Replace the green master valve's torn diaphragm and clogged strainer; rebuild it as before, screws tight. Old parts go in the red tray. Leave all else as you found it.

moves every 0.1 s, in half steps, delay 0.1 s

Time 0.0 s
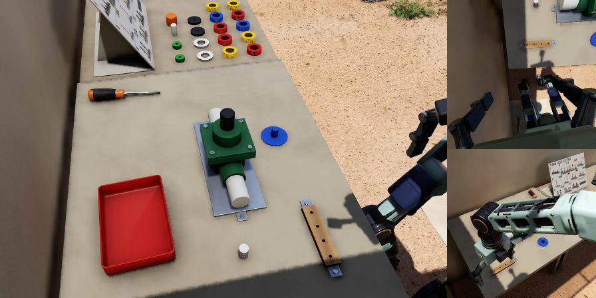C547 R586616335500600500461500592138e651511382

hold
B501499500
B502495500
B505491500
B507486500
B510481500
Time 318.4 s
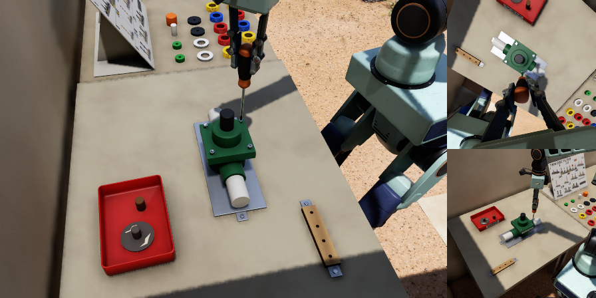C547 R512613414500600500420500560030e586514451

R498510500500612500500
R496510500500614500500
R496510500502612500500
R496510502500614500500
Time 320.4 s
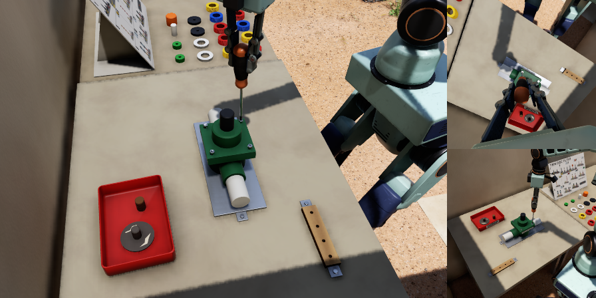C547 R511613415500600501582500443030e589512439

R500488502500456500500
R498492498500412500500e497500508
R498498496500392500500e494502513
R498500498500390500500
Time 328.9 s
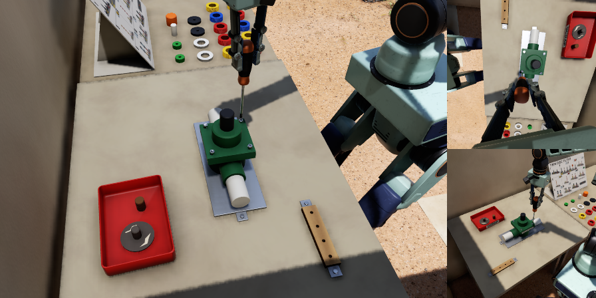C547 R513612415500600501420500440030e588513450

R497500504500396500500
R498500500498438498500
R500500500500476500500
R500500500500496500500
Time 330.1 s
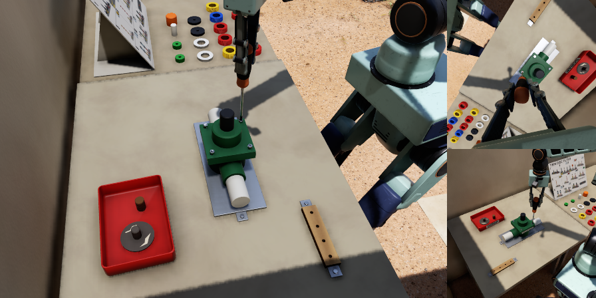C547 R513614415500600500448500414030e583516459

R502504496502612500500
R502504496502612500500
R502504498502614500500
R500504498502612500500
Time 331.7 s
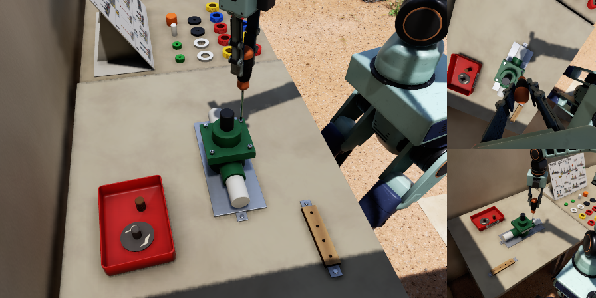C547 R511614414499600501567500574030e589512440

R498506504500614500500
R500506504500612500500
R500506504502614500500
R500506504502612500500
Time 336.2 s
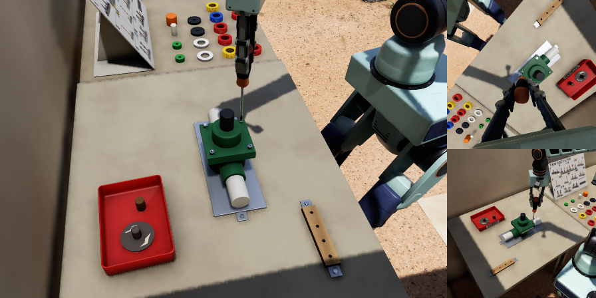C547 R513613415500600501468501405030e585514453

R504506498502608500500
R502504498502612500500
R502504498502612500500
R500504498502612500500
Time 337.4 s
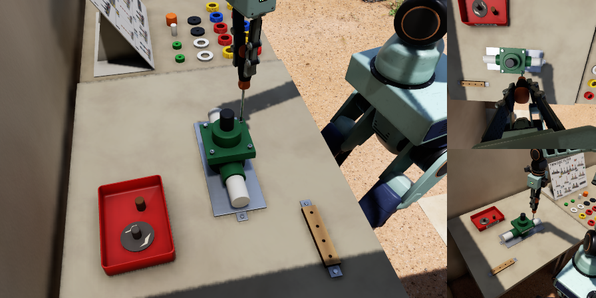C547 R512614414500600500461500592030e589512441

R496506502500614500500
R498506502502612500500
R498506502502614502500
R498506504502614502500
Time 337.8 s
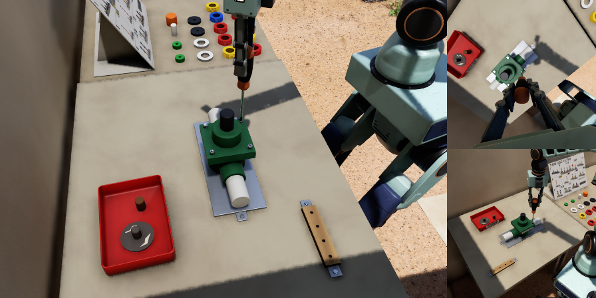C547 R511614414500600500541500591030e589512440

R498506504502612500500
R498506504502614500500
R500506504502614500500e498500502
R502506504502612502500
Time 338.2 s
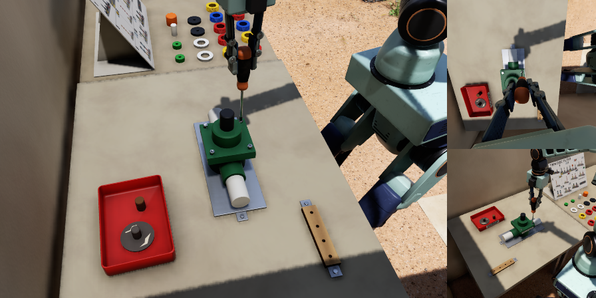C547 R511614414500600500595500530030e589512438

R501506506502614500500
R500506504502604500500
R500506502502564500500
R502506502502526500500
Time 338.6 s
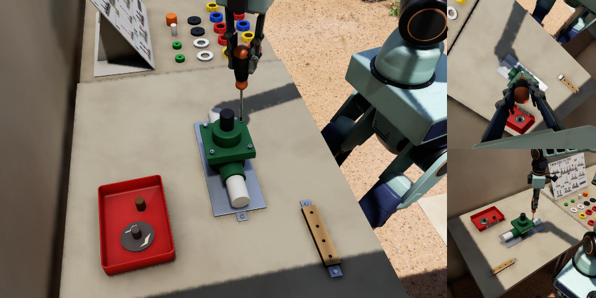C547 R511614415500600500587500452030e589512438

hold
hold
R502496502
R502488504502492500500
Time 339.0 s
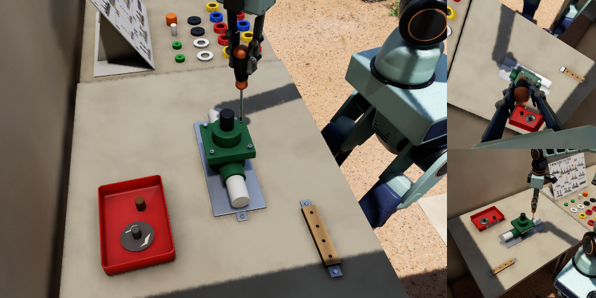C547 R511614415500600500581500442030e589512438

R500488502502452500500
R498494498500410500500
R496498498500392498500
R498498498498390498500
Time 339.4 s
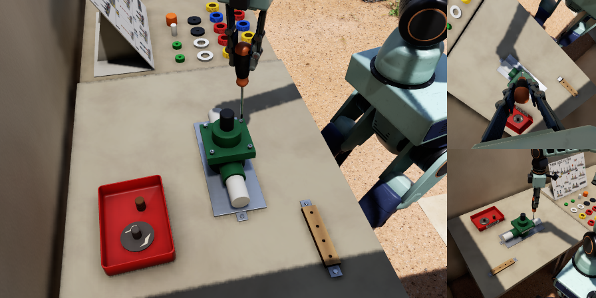C547 R512612415500600501596501473030e590511437

R500500496498390498500
R500500496500390500500e499502508
R500500496500390500500
R502500498500388500500
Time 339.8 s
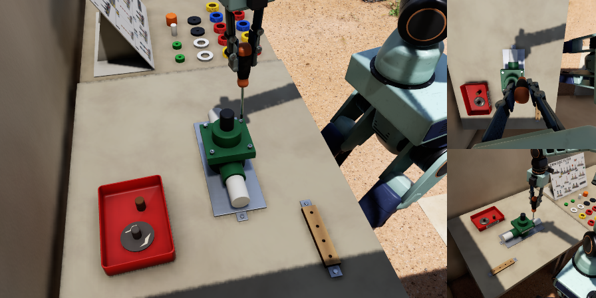C547 R511612415500600501590500543030e590512438

R502500498498388498500
R502500498500390498500
R502500498500390500500
R504500498500388500500
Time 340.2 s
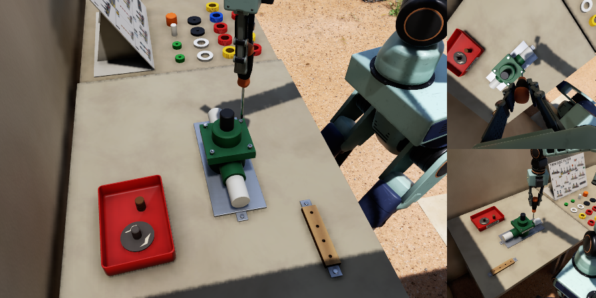C547 R511612414500600501518499598030e589512439

R504498500500388500500e499500510
R502498500500390498500
R502500502500388498500
R504500500498388500500
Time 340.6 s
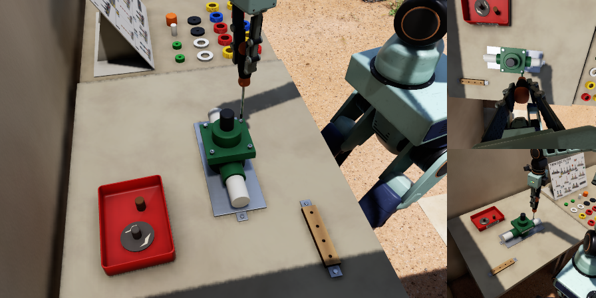C547 R512612414500600501440499580030e589512441

R504500502500388500500
R502498502500388500500
R500500502500390498500
R500500504500390498500
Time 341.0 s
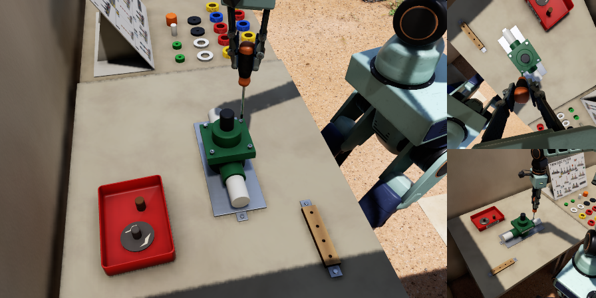C547 R513612414500600500400500508030e590512442

R500500504500390500500e498502514
R500498504500388500500
R500498504500388500500
R498500502498396500500
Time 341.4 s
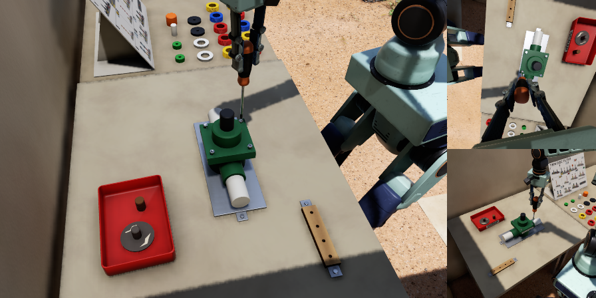C547 R513612415500600501420501440030e589512445

R500500500498434500500
R500500500500476500500
hold
hold
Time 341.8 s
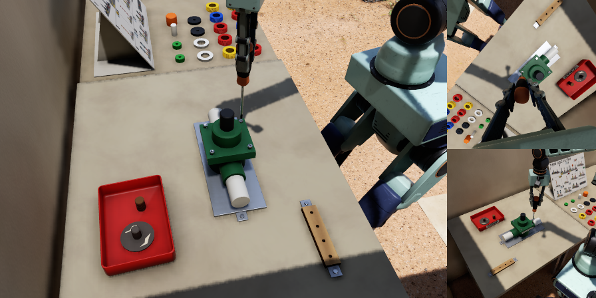C547 R513612415500600501469501405030e589512447

R500508502
R500516502500508500500
R500514500500546500500
R502510498500588500500
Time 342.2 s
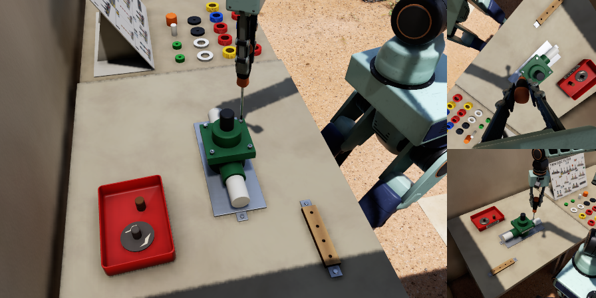C547 R513614415500600501467501406030e588513447

R502510496500608500500
R502510496500612500500
R500510496500612500500
R498510496500612500500
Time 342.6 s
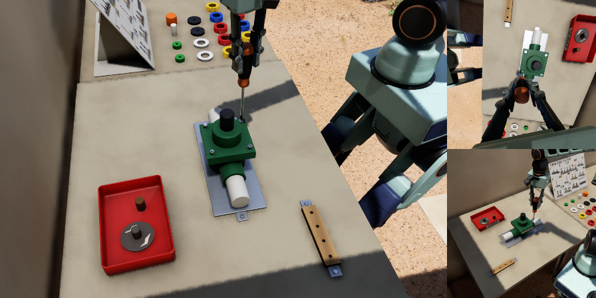C547 R513614415500600501412500452030e589512443

R498510498500614500500e496500498
R498510498500612502500e496500498
R498510498500614502500
R496510498500614502500
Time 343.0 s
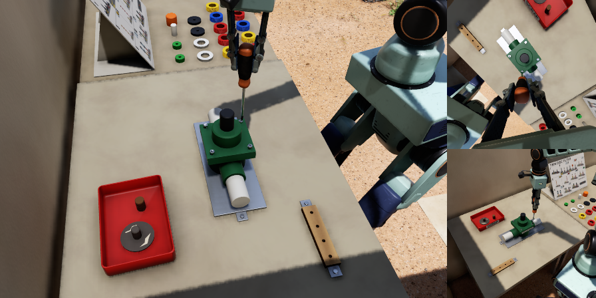C547 R513614414500600501405500532030e589512442

R496510500500612502500
R494510501500614502500
R496512502500614502500
R496512502502612502500
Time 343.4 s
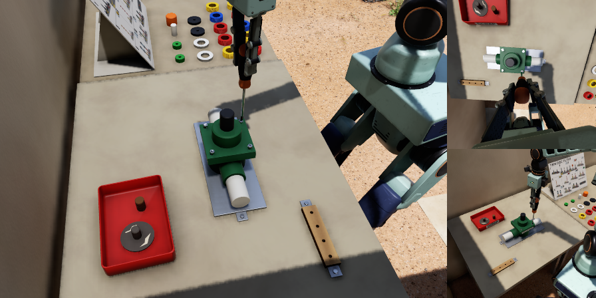C547 R512614414501600500460500592030e588512440

R496512502502612502500
R497512504502616502500
R497512504502614502500
R498512504502614500500
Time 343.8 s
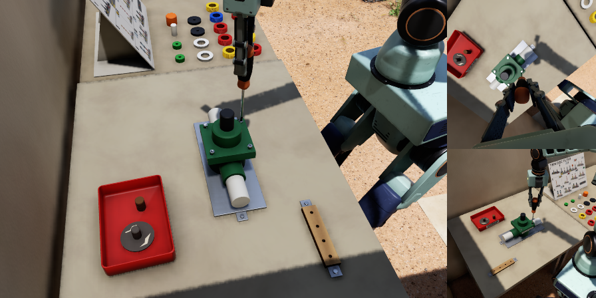C547 R511614414500600500541500591030e589512439

R500512504502614500500
R500512504502612500500e498502502
R502512504502614500500e496502502
R500512504502614500500
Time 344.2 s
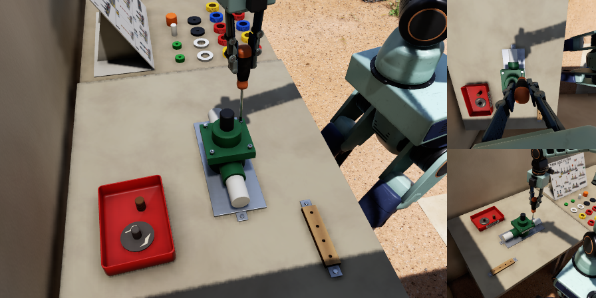C547 R511614415500600500595500531029e589512438

R502512504502614500500
R502512502502604500500
R500512502502568500500
hold
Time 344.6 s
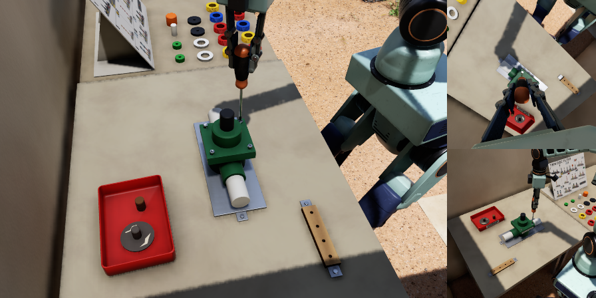C547 R511614415500600500592500460029e590512437

R500512502500506500500
hold
hold
R500498502
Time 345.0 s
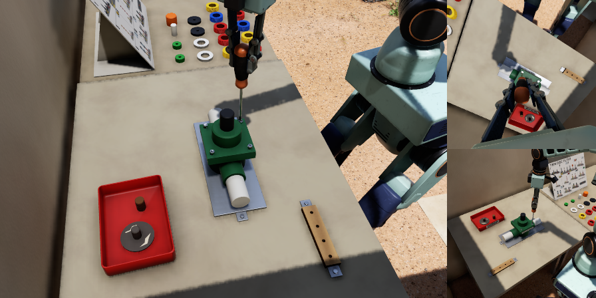C547 R512614415500600500582500443029e590512437

R500486502
R500484502
hold
hold
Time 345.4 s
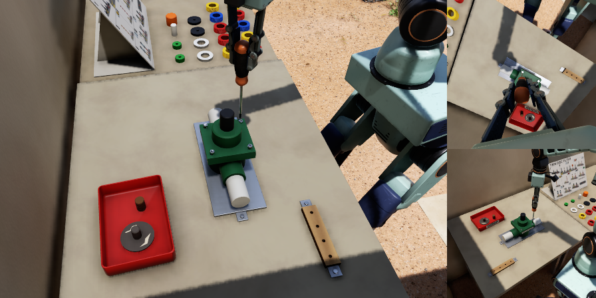C547 R512612416500600501582500443029e591511437

hold
R500498498500454500500
R500498498500406500500
R498500498500390500500
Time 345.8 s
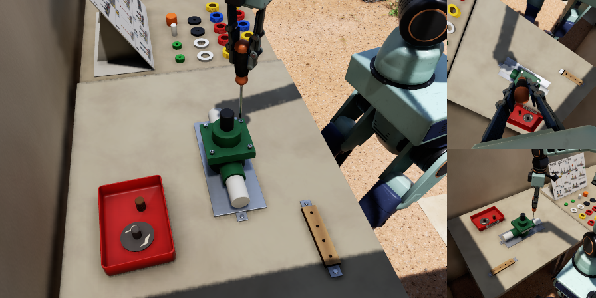C547 R512611416500600501589500454029e591511437

R498500498500388500500
R496500497500390500500
R496500497500388500500
R498500496500390500500
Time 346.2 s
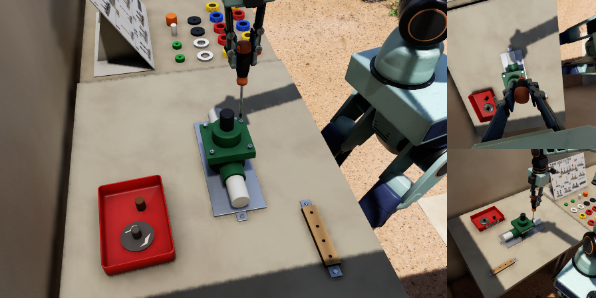C547 R511611415499600501594500534029e590511437

R498500496500388500500e495502511
R500500496500388500500
R500500498500390500500
R501498494500388500500
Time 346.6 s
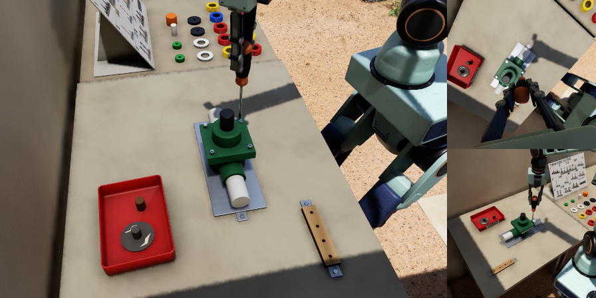C547 R510611414499600501547500588029e590512439

R501498494500388500500
R502500496500388498500
R504500498502388498500
R504500498500390500500
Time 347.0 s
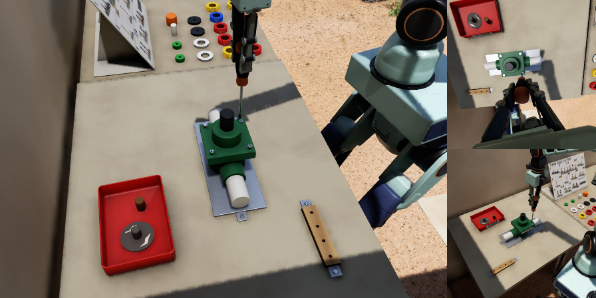C547 R511611413499600500466500594029e589512439

R506500497500388500500
R506500499500388500500e501500508
R504500502500388500500
R504500503500390500500
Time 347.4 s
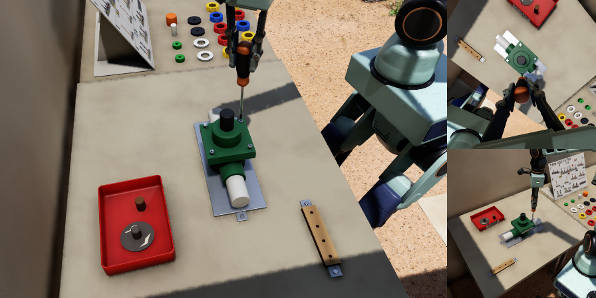C547 R512611413500600500404500528029e590512440

R504500502500388500500
R504498502500388500500
R502498504500390500500
R502500504500388500500e497500512
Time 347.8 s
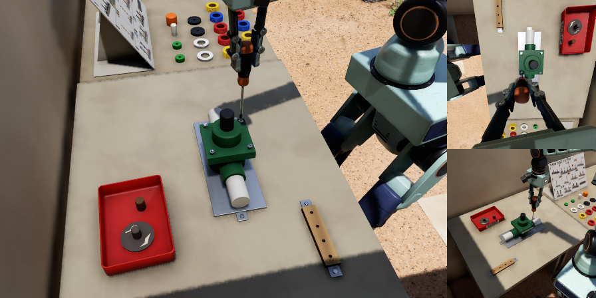C547 R513611413500600500414500448029e590512441

R502500504500396500500
R500500504500434500500
hold
R500498500500496500500
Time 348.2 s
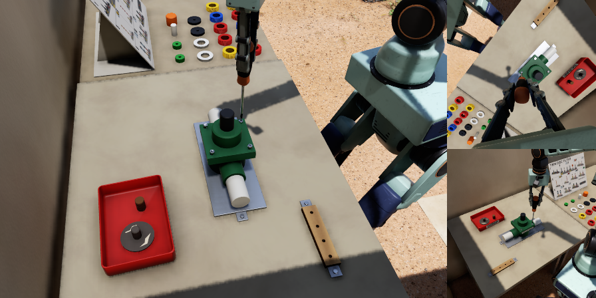C547 R513612414500600500467500406029e590512443

hold
hold
R500506502502500500500
R500514504
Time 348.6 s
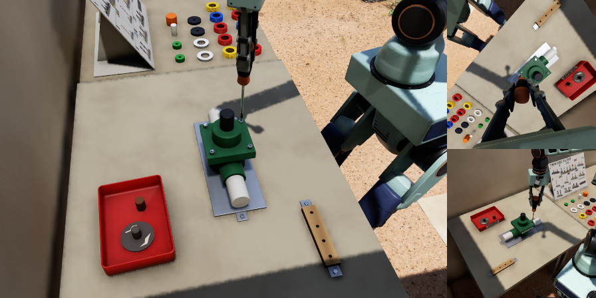C547 R513611414500600500469500405029e590512443

R500518502
R500516500500508502500
R500510498500542502500
R502506498502578500500
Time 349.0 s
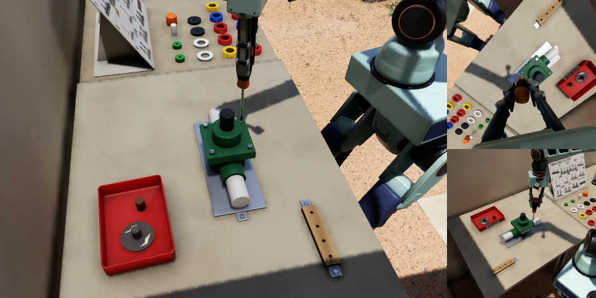C547 R513614414499600501467500406029e589512444

R500506498502596498500
R500504498500600500500
R500504498500600500500
R498504498500600500500
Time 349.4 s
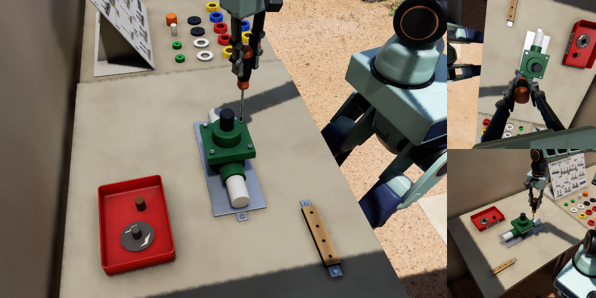C547 R513615414499600501417500444029e589512442

R496504498500600498500
R496504500500600500500
R498506500500600500500
R498506500500602500500
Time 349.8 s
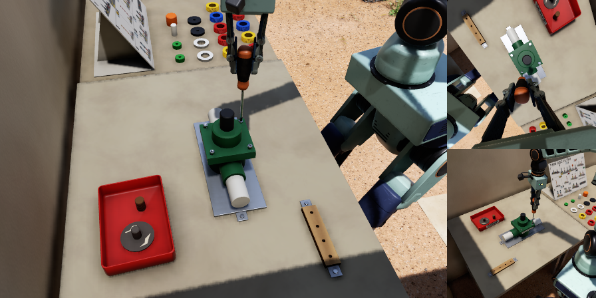C547 R512615414500600501401500515029e589512440

R498506500500602500500
R498506500500594500500e496502502
R498506500500558500500
hold
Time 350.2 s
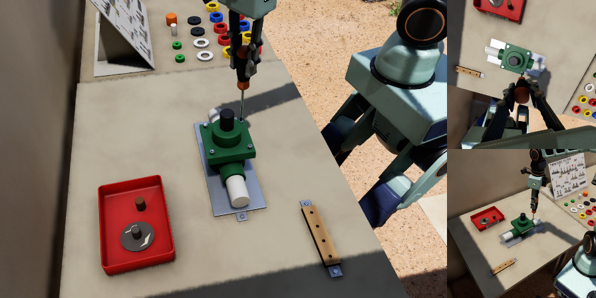C547 R512615414500600501431499572029e588512439

R500506500500504500500
hold
hold
R498506502500542500500
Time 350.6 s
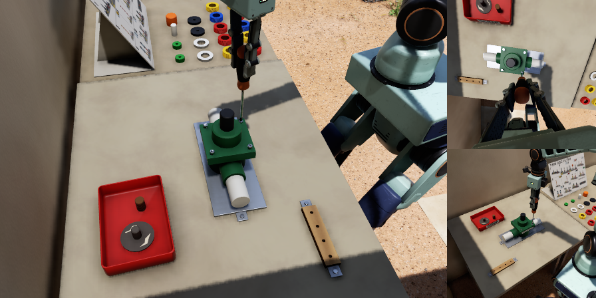C547 R511615414500600501444499583029e588512440

R498506502500586500500
R498506502500602502500
R498506504500596502500
R500506502500560500500
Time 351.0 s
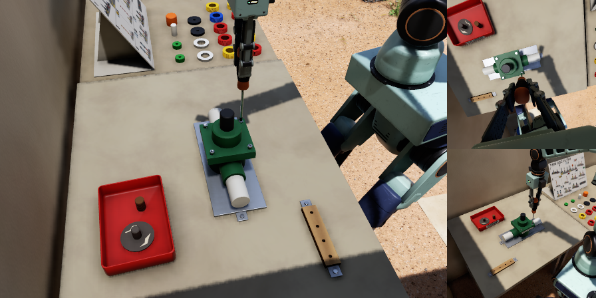C547 R511615414500600501481499598029e588512439

R498506502500526500500
hold
hold
R500506500500494500500
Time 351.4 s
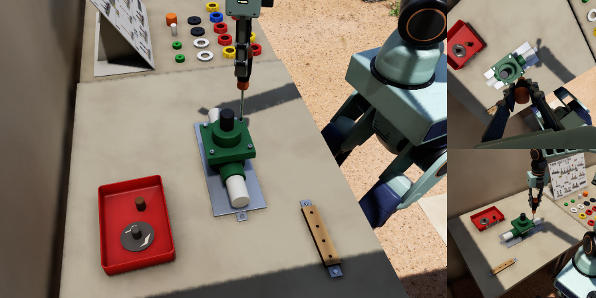C547 R511615414500600500516500599028e588512438

R500504500500486500500
R500496500500488500500
R502488498500488500500
R507486493500458500500
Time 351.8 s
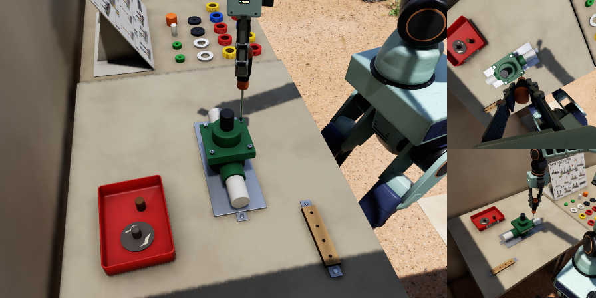C547 R511614414500600500510500599028e589512438

R514490486500422500500
R523494475502406500500
R530496462502404498500
R528496446500404498500
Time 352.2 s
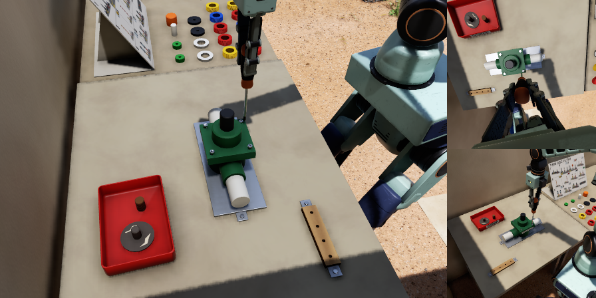C547 R514612411499600501462499593028e592511437

R520496435500404498500
R503496429500404498500e469506508
R485498427498404498500e441514515
R462498436498402498500e422522518
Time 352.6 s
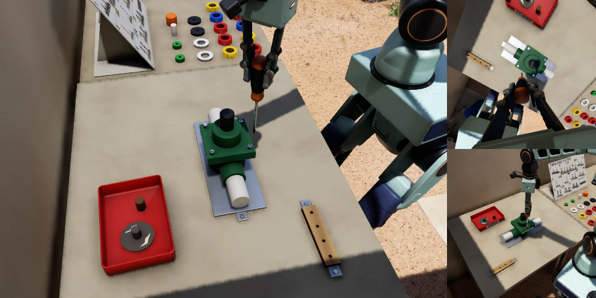C547 R518611398500600502410499545028e590512436

R449500446498402500500e413528517
R439500465498404500500
R438502485498406500500
R442502501498404500500
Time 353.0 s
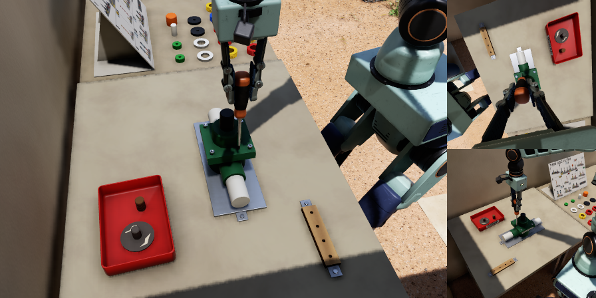C547 R509611387500600501402501481028e571518440

R451502512498402500500
R468502516500404500500
R482502514500410500500e473522529
R491500507500444502500e485514522
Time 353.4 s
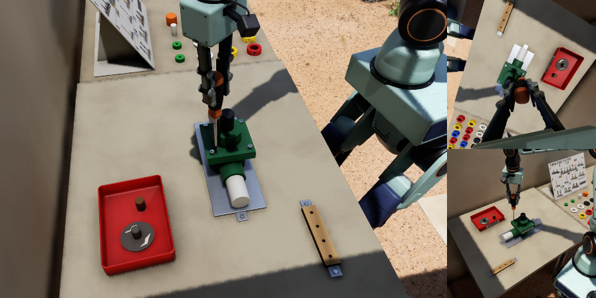C547 R498612388500600501439501421028e560524446

R496500502500480500500e495504509
hold
R502500498500500500500
hold
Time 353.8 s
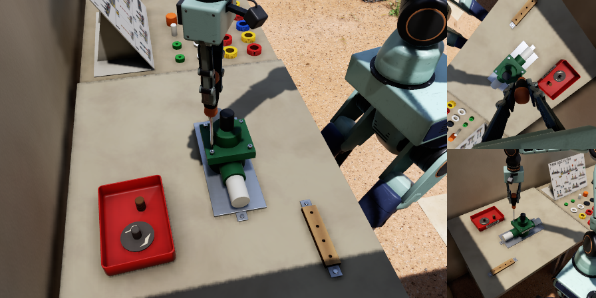C547 R496612390500600501469501405028e558526448

R502502500
R502506500498498500500
R502510500
R502514498500508500500
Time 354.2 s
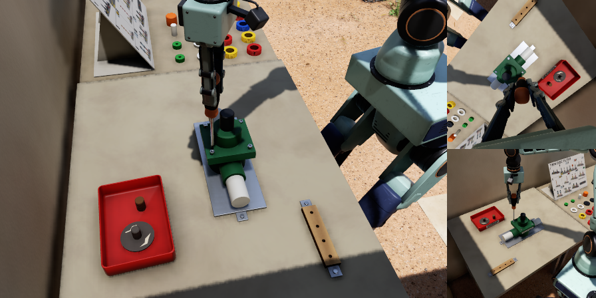C547 R496613389500600501470501405028e558526448

R500510498502548500500
R500510498502588500500
R500510498502608500500
R500510498502612500500
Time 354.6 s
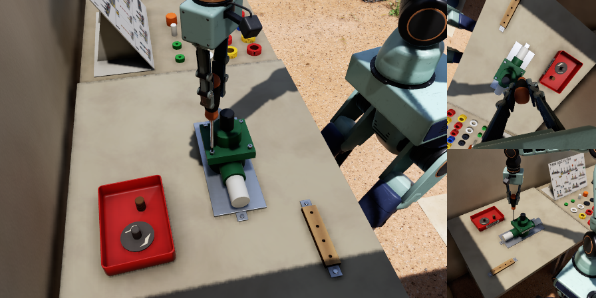C547 R496613389499600500440500420028e560524446

R498510498502612498500e507494477
R496510500500612498500e504498479
R496510500500614498500e505498477
R498510500502614498500e505496477
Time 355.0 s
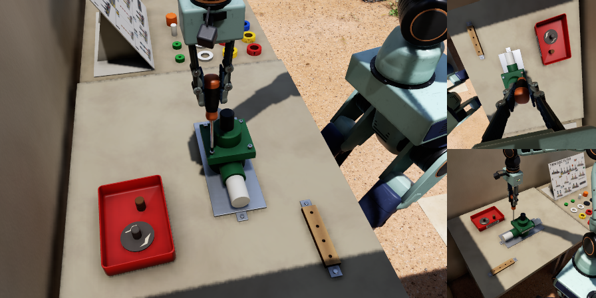C547 R495613388499600500401499490028e563522440

R498510500502612498500e505496477
R498510502502614498500e506496479
R500510504502614498500e506498481
R500510504502612498500e506498483
